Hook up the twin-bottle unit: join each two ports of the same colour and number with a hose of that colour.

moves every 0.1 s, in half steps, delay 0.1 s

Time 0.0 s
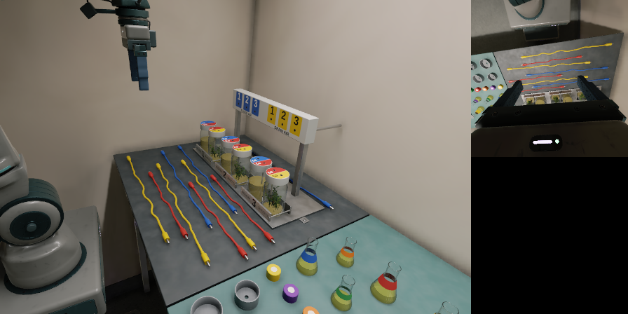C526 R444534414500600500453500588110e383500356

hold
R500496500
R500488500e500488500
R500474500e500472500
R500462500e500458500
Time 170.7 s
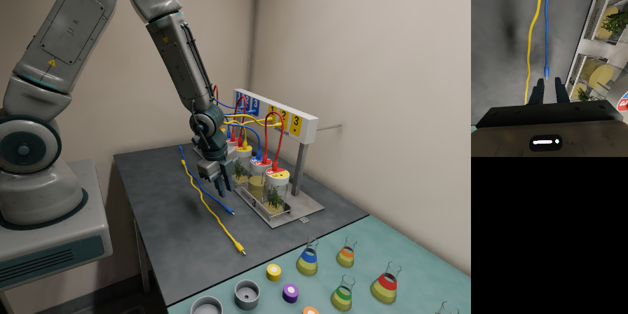C526 R501607411523597510569477569021e446473396

R496506498496514504500e493508531
hold
hold
R500502500
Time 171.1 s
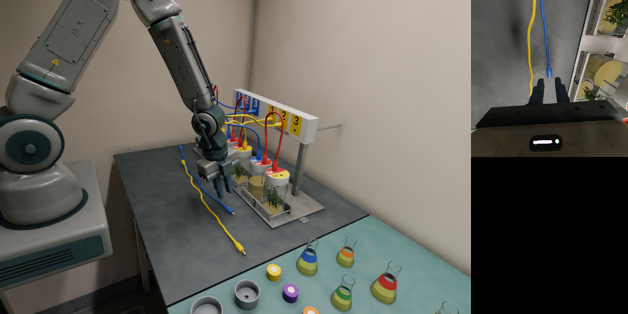C526 R500609411521597506575480563021e444475403

hold
R502516502
R506536503
R512554503
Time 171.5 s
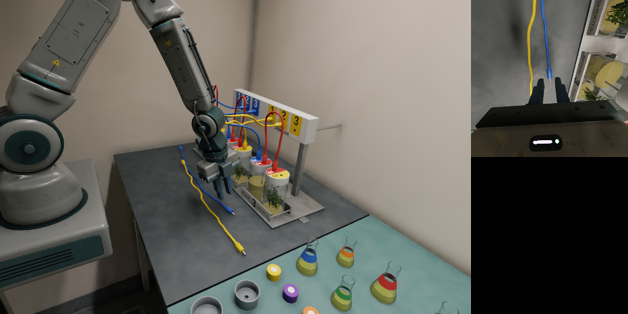C526 R500611411521598506575480563021e445476403

R514562505502500500500
R512552503502502500500
R508538501
R504520504
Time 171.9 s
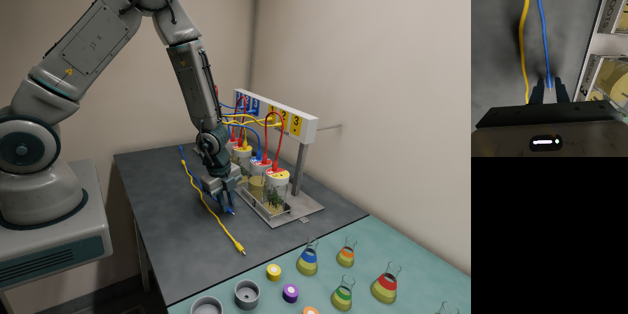C526 R503623412521598506575479563021e459484401

hold
hold
R500502502500500500479
hold
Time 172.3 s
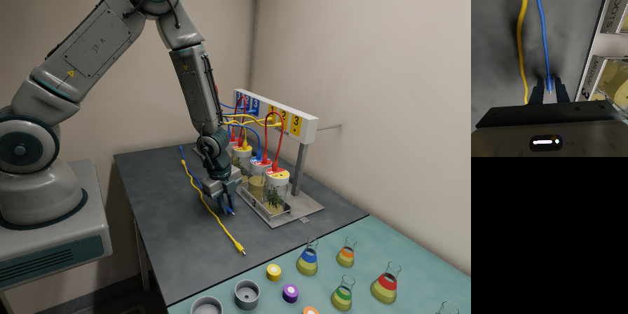C526 R503623412521598506575480563020e459485401

R502502502
hold
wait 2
R498488498500498500500
R492472497502496500500
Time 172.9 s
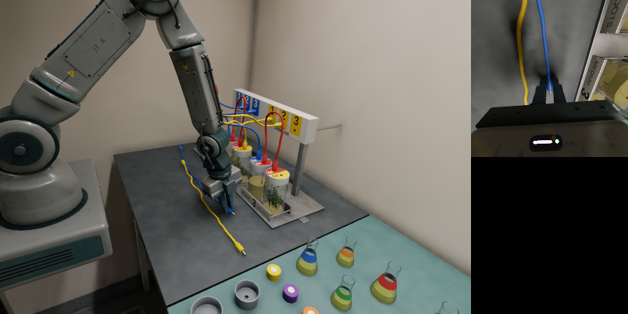C526 R503623412521598507575480563012e459484401

R475456490502492500500
R455446486504488502500
R437434488504482502500
R427422491504478502500
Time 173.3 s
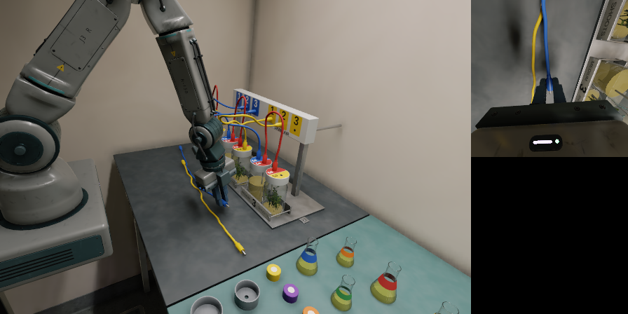C526 R495612410520597511570478568012e449475394

R424412501504474502500
R425404511504472502500
R430400522502472500500
R434398530502472500500
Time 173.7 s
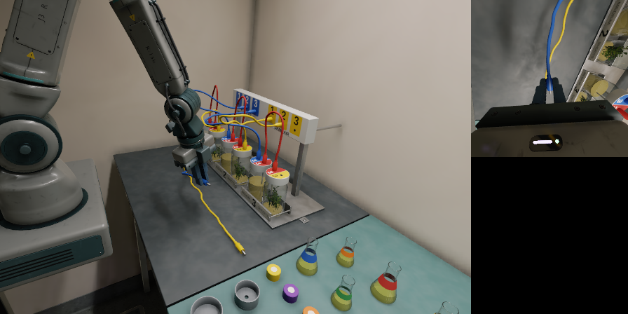C526 R482596411518597516557476578012e432465388

R441396541500472500500
R448398547498474500500
R457398554496474500500
R461400562494474501500
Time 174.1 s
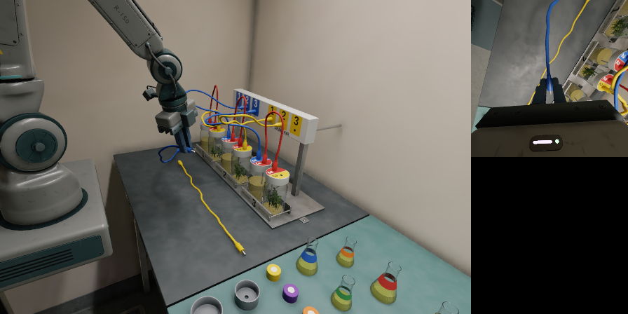C526 R470575419515597519541476588012e409458373

R464402568492472501500
R466406573492472499500
R471410577492472499500
R473412581490472501500
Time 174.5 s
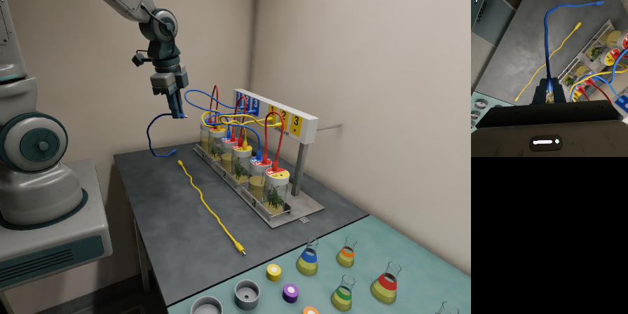C526 R462552434513598516521482596012e402458365

R476418587488472501500
R476424591486474501500
R479430596486474499500
R487438600488474499500
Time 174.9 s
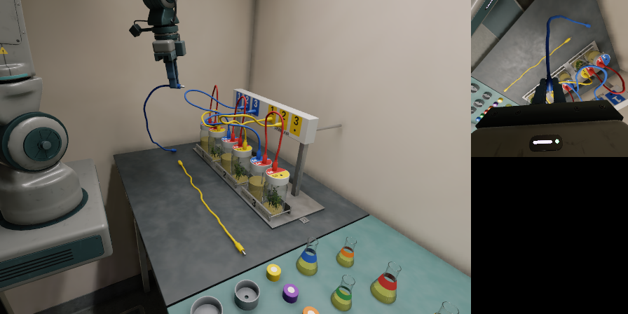C526 R457536452510599508502492600012e406458375

R506450606492476499500
R528466610494476499500
R556486605498478496500
R577504597503482494500
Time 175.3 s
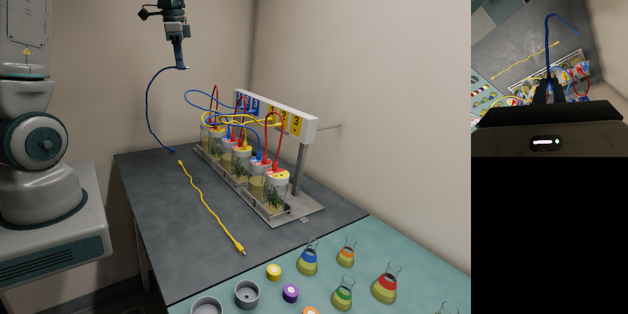C526 R460528472510599504487497599012e411461389

R594518584507484489500
R603530573511482487500
R604542567513478487500
R600552561513476489500
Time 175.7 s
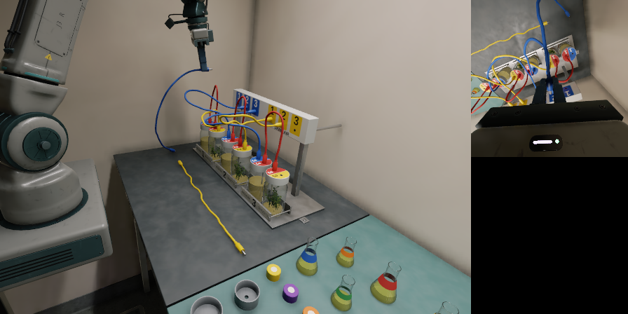C526 R481534491516598512472493596012e424470410

R584566559510474497500
R567580554507472505500
R550592546503474514500
R533592537500480518500
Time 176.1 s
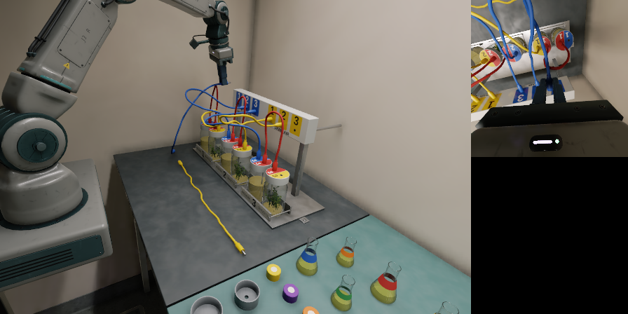C526 R495549502511598519455488588012e438481420

R521584532500486518500
R515572529499492512500
R512556519499496508500
R507538513
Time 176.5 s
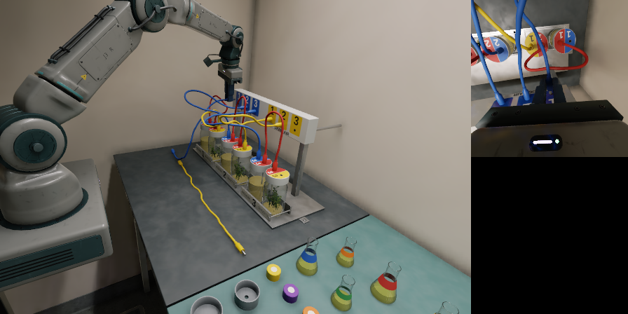C526 R498562507500598518450485585012e446491426

R503520506
R500508502
hold
hold
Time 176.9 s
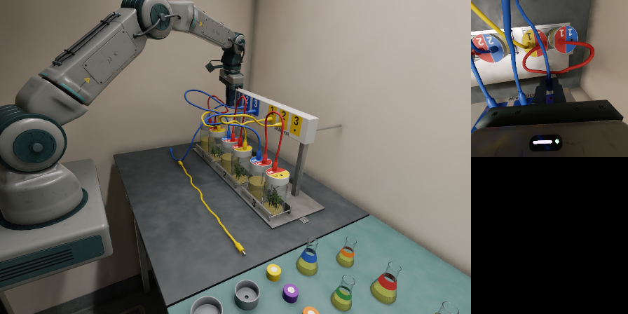C526 R499566508499598518450484585012e448495428

hold
R498500500
hold
hold
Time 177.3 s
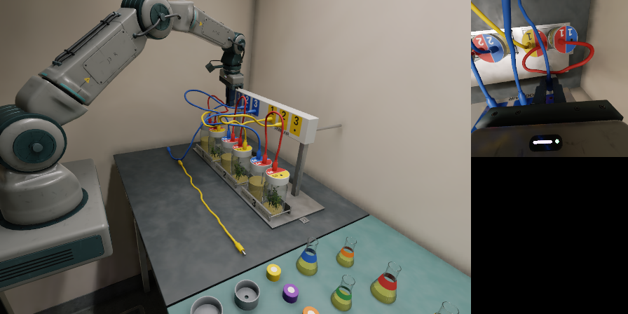C526 R499566508499598518450484585012e448495428

hold
R506500501502500498500
R512500505502500496500
R515500507
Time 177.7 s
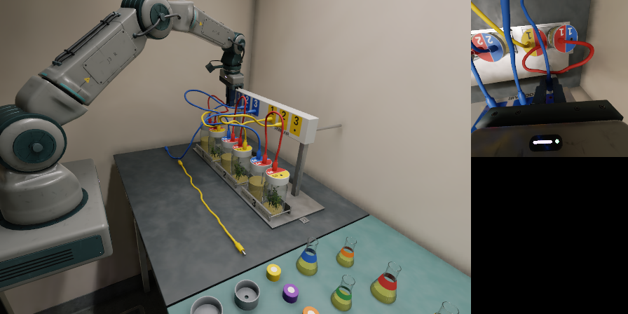C526 R500566509501598519450484585012e448495428

R515502509
R517502509502500498500
R519502510
R517502511504500498500
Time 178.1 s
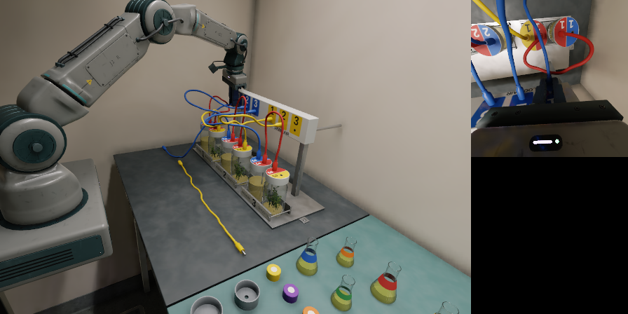C526 R503566510501598519449484585012e449498430

R521502512504502496500
R517502511
hold
hold
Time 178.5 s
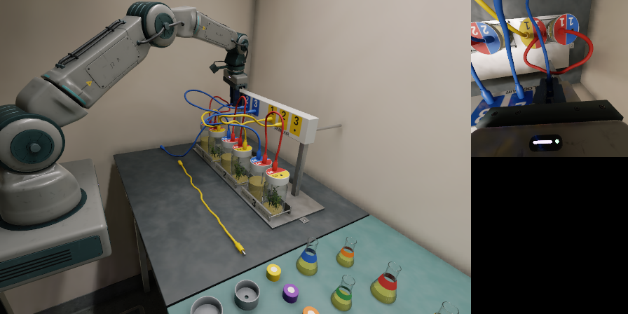C526 R503566511502598519450484585012e450500431

hold
R526502516505500491500
R534504521507500489500
R536504523509502487500
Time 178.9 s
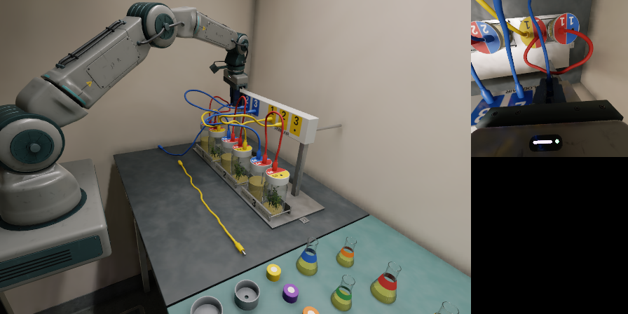C526 R504566511502598519449485585012e451500431

R536504523
R532504519
hold
hold
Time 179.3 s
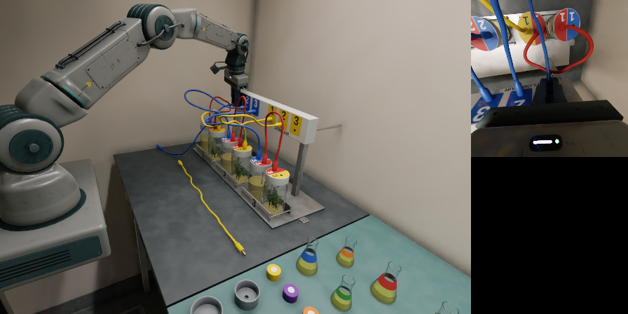C526 R505566512504598520450485585012e451501431

hold
hold
R517502511504500498500
R508500503500500502500
R500498500498498504500
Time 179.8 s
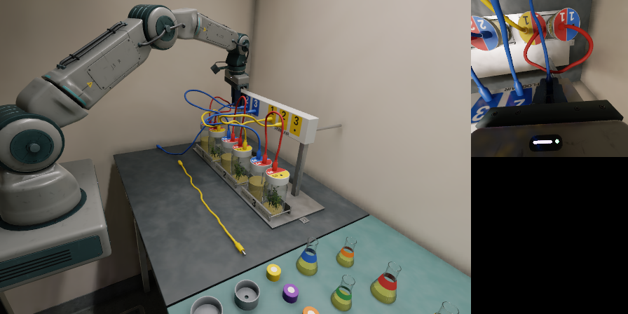C526 R505566512503598520450484585012e451501431

R496498496498498504500
hold
hold
R496498496
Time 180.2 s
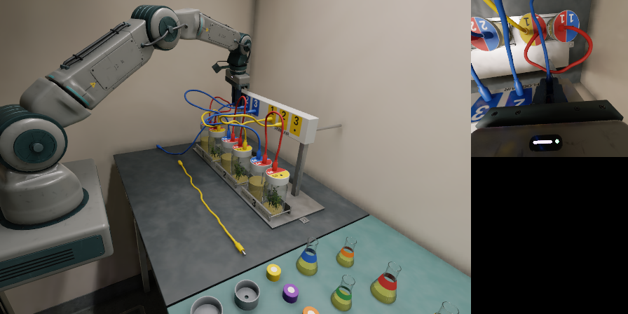C526 R505566512500598519449484585012e452501431

hold
hold
R498500498500500500510
R500500500500500500509
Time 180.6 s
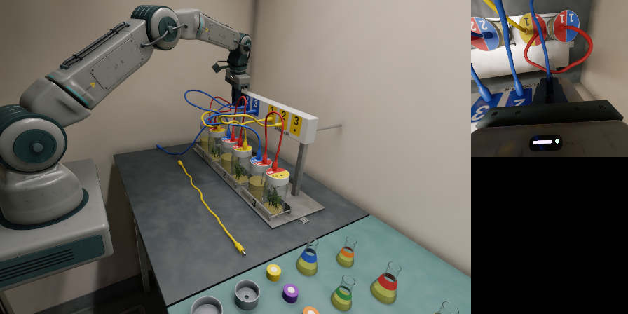C526 R505566512501598519449484585012e452501431

hold
hold
hold
hold
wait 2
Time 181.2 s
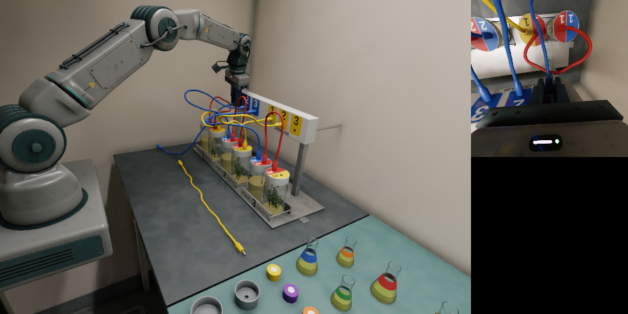C526 R505566512501598519449484585021e452501431

R502482496
R501462494500500502500
R491440487501504506500
R474430482501510510500
R452420476503516516500
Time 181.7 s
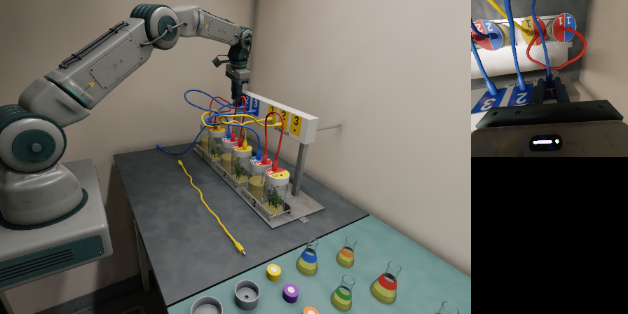C526 R505560511499598519450483585021e452500430

R433420472504520522500
R415432470505522528500
R401446473503526530500
R391466476503528530500
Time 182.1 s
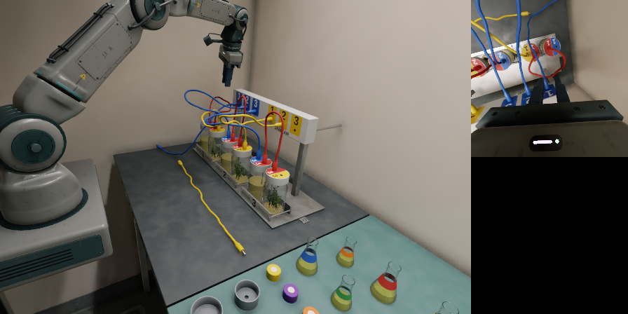C526 R492544505488597522465475590021e446488422

R386484480503528528500
R386506484501528528500
R386522488498528526500
R391538494498530526500
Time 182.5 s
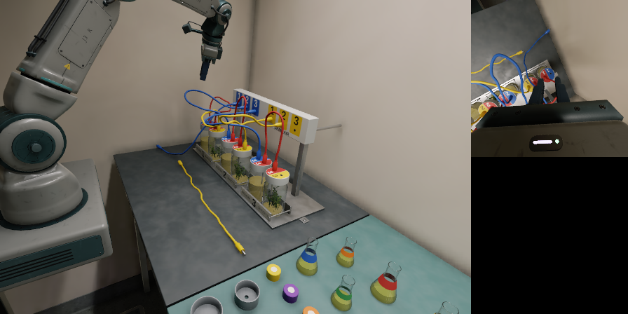C526 R466541501473592528492469595021e434474411

R393548496498530524500
R400560499498528522500
R406568500496528520500
R414576504496530520500
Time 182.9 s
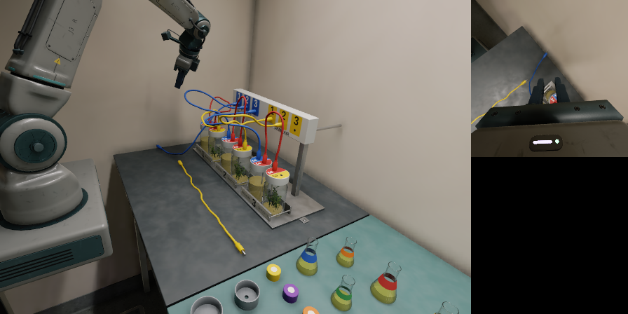C526 R445552500464587533517471594021e428470407

R418582507496530518500
R428590508496530518500
R437596512495532516500
R449600515495534516500
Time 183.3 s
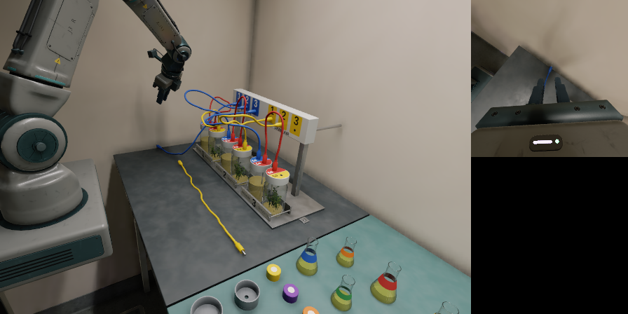C526 R429570501460583539540478589021e427472412

R461602516495534516500
R482602518495534516500
R504598520495532514500
R524582518497528512500e542548540
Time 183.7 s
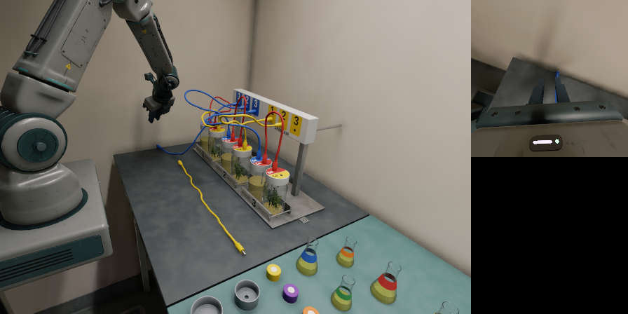C526 R422588504461581544560486579021e432478419

R533562515497522510500e539544531
R535542513499516506500e532534519
R531528509500508504500
R518516504500504502500
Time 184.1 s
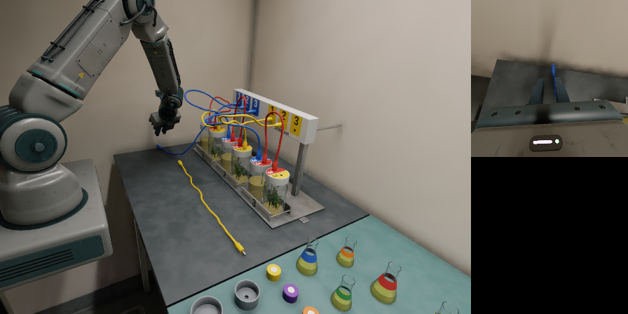C526 R429602508463579549574493567021e441488426

hold
hold
hold
hold
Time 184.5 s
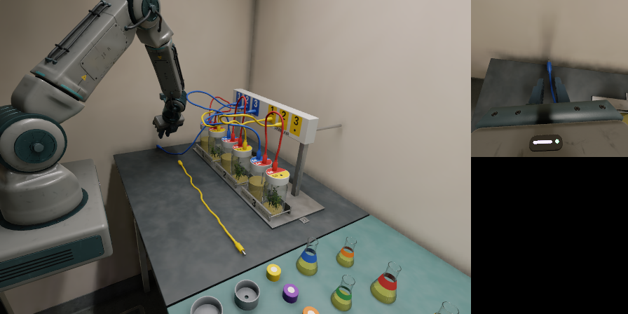C526 R430604509463579549574493567021e442489426

R493516509500500500505
R484534522
R475552534
R470560541
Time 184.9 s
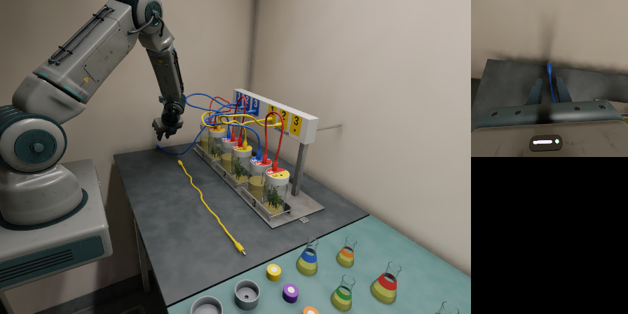C526 R428608511463579549574493567026e442491429

R469560539
R475554534
R480540526
R486528517
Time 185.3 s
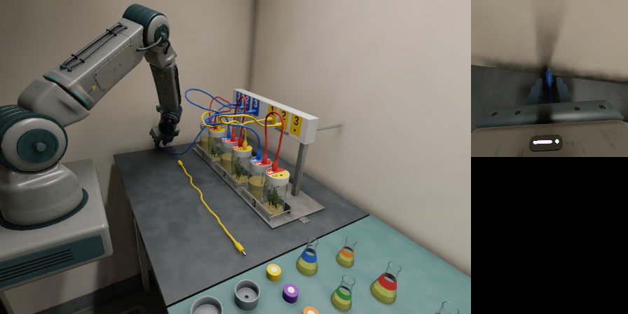C526 R422620519463579549574494567026e444502437

R493514507
R498504502
hold
hold
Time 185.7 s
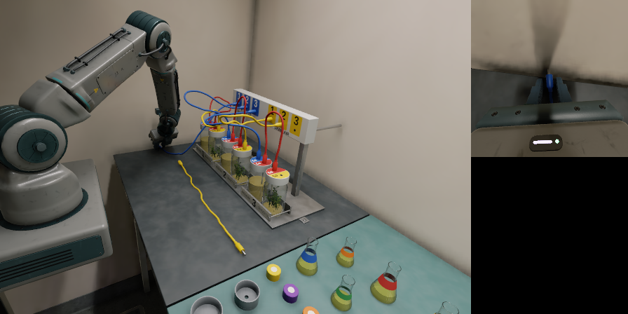C526 R421622521463578549574493567026e444506439

hold
hold
R500502500500498500474
hold
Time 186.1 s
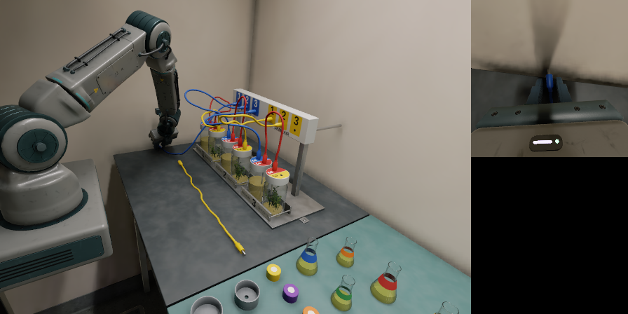C526 R421622521463578549574493567026e444506439

hold
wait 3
R505490491
R513478483500500498500
R520466478499496490500
